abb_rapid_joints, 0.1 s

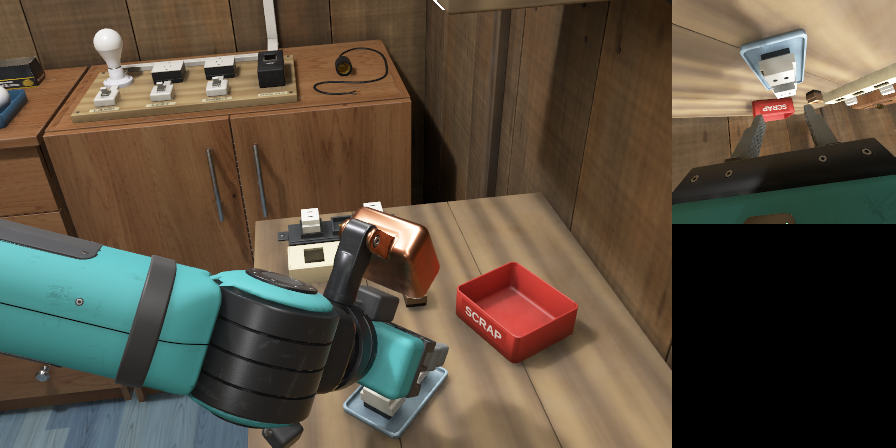R joints 44 -21 137 61 42 -88, 487 -225 872, 78 6 -62, -8 100 0, 55. Camera 137 -481 1290, 60 58 -55, 66 -75 -6
MoveAbsJ [43.7,-20.5,136.8,61.4,42.0,-88.3], vmax, fine, tool0;
g_MoveTo 54.7;

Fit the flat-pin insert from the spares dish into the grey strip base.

MoveAbsJ [43.7,-20.5,136.9,61.6,42.0,-88.6], vmax, fine, tool0;
